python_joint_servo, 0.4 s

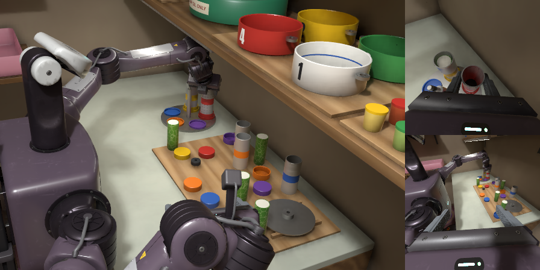R joints 88 119 -41 116 -76 87 -122, 254 -321 327, 21 91 -36, 98 -22 0, 110. L joints 110 47 -107 58 -71 -26 -34, 691 525 115, 45 54 -71, 77 -64 0, 47. Torso joints 529. Base. Camera -41 -868 827, 40 77 -50, 90 -43 5
right.servo_j([1.531, 2.079, -0.717, 2.025, -1.330, 1.525, -2.134])
right.gripper.move(0.110)
left.servo_j([1.924, 0.816, -1.874, 1.011, -1.242, -0.446, -0.596])
left.gripper.move(0.047)
torso.move(0.529)
base.move(0.000, 0.000, 0.000)

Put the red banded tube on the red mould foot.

right.servo_j([1.533, 2.075, -0.716, 2.024, -1.330, 1.522, -2.129])
left.servo_j([1.915, 0.818, -1.927, 1.030, -1.202, -0.427, -0.567])
left.gripper.move(0.034)
